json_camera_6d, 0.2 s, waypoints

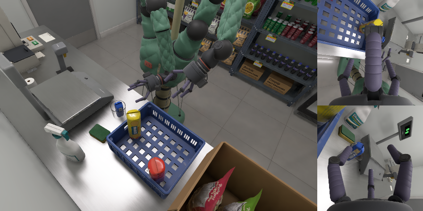R -139 -67 883, -85 44 -29, 1 -53 -85, 90. L 59 -58 718, -70 60 39, -66 -34 -67, 102. Camera 832, 8 -61 -79
{"right": {"position": [-0.139, -0.067, 0.883], "rotation": [0.529, 0.721, -0.448, 0.011, -0.533, -0.846], "gripper": 0.090}, "left": {"position": [0.059, -0.058, 0.718], "rotation": [0.271, 0.728, -0.630, -0.658, -0.337, -0.673], "gripper": 0.102}}

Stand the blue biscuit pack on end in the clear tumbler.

{"right": {"position": [-0.113, -0.090, 0.877], "rotation": [0.525, 0.724, -0.448, 0.012, -0.533, -0.846], "gripper": 0.090}, "left": {"position": [0.059, -0.059, 0.718], "rotation": [0.272, 0.727, -0.631, -0.659, -0.337, -0.673], "gripper": 0.102}}
